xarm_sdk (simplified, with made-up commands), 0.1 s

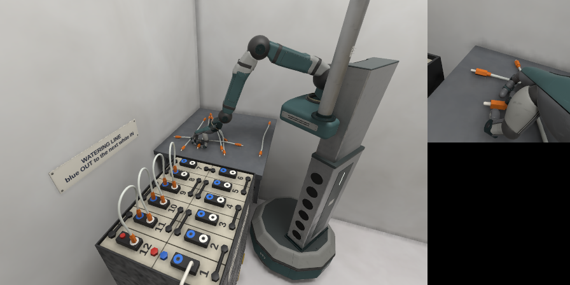R 409 496 839, -16 39 -91, 93 38 0, 16, tips 17 25 106, 17 69 108, 6 43 75. Base. Camera -427 950 1479, 70 -47 -54, -56 -83 -1
arm.set_servo_cartesian([409.2, 495.8, 838.6, -179.7, -25.0, 112.2])
arm.set_gripper_position(140)
arm.move_thumb(16.9, 25.4, 106.4)
arm.move_index(17.0, 68.9, 107.8)
arm.move_middle(6.3, 43.5, 74.6)
base.move(0.0, 0.0, 0.0)

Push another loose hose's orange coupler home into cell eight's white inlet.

arm.set_servo_cartesian([409.2, 495.5, 836.7, -179.9, -25.0, 112.1])
arm.set_gripper_position(143)
arm.move_thumb(16.9, 25.4, 106.1)
arm.move_index(16.9, 69.0, 107.8)
arm.move_middle(6.0, 43.6, 74.4)
base.move(-0.1, 0.0, 0.0)
